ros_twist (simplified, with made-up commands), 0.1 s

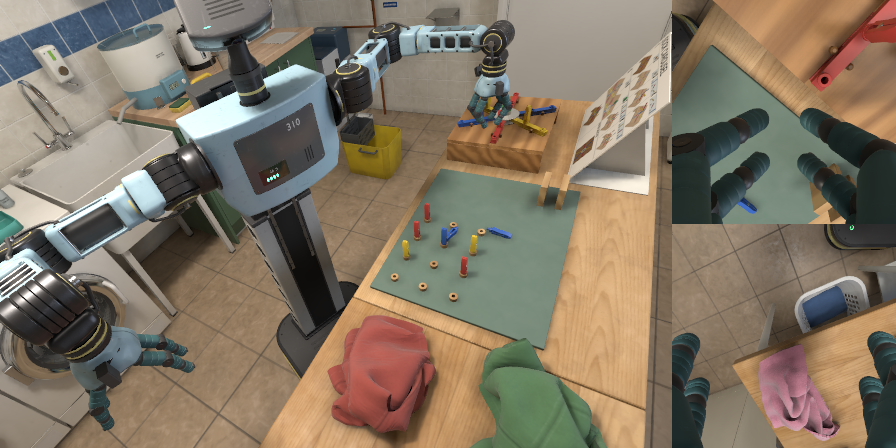R 360 -440 258, 0 0 -100, 0 100 0, 112, tips 19 -66 131, 19 66 131, -19 66 131, -19 -66 131. L 210 589 185, 0 -3 -100, 45 89 -2, 20, tips 19 19 131, 19 -18 131, -19 -19 131, -19 18 131. Base. Camera 802 -257 776, -66 32 -68, 58 79 -19

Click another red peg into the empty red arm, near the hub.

right_twist: {linear: {x: 0.000, y: 0.000, z: 0.000}, angular: {x: 0.00, y: 0.00, z: 0.00}}
right_gripper: {position: 0.112}
right_thumb: {thumb_x: 0.000, thumb_y: 0.000, thumb_z: 0.000}
right_index: {index_x: 0.000, index_y: 0.000, index_z: 0.000}
right_middle: {middle_x: 0.000, middle_y: 0.000, middle_z: 0.000}
right_ring: {ring_x: 0.000, ring_y: 0.000, ring_z: 0.000}
left_twist: {linear: {x: 0.152, y: -0.244, z: -0.043}, angular: {x: -0.01, y: -0.02, z: -0.52}}
left_gripper: {position: 0.020}
left_thumb: {thumb_x: 0.000, thumb_y: 0.000, thumb_z: 0.000}
left_index: {index_x: 0.000, index_y: 0.000, index_z: 0.000}
left_middle: {middle_x: 0.000, middle_y: 0.000, middle_z: 0.000}
left_ring: {ring_x: 0.000, ring_y: 0.000, ring_z: 0.000}
cmd_vel: {linear: {x: 0.000, y: 0.000}, angular: {z: 0.00}}
